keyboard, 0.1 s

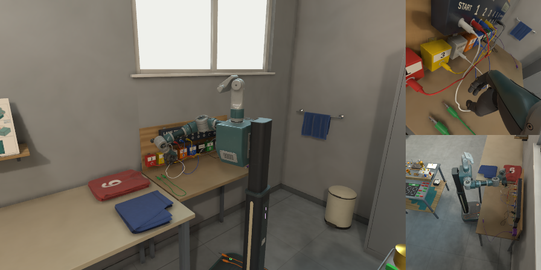R -245 652 1617, -12 99 10, 62 -1 78, 17, tips 15 30 124, 24 62 126, 7 62 125, -10 40 66, -21 39 60. Base. Camera 1556, 0 26 96, 100 0 0

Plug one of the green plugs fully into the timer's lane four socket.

> d1 f10 w1 x8 index 0 -2 0 middle 0 -1 0
